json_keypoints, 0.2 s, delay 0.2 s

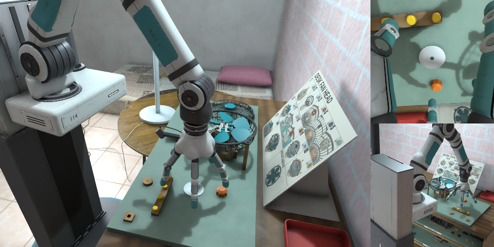R 532 -7 74, 0 0 -100, 76 65 0, 158, tips 0 -88 147, 104 -34 137, 52 71 147, -52 71 148, -104 -34 137. Base. Camera 731 -505 567, -35 78 -52, 91 41 0
{"arm": {"points": [531.9, -7.0, 193.7, 464.2, -65.4, 74.0, 599.2, 50.8, 73.5], "thumb": [0.0, -87.6, 147.3], "index": [103.6, -33.7, 136.6], "middle": [51.5, 71.0, 147.4], "ring": [-51.5, 71.3, 147.5], "little": [-103.6, -33.8, 136.6]}, "base": [0.0, 0.0, 0.000]}

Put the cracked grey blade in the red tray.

{"arm": {"points": [531.7, -7.0, 195.8, 463.9, -65.3, 76.1, 598.9, 50.8, 75.5], "thumb": [0.0, -84.8, 146.5], "index": [112.6, -36.7, 128.6], "middle": [52.3, 71.2, 146.0], "ring": [-52.3, 71.5, 146.1], "little": [-112.6, -36.8, 129.6]}, "base": [0.0, 0.2, 0.000]}
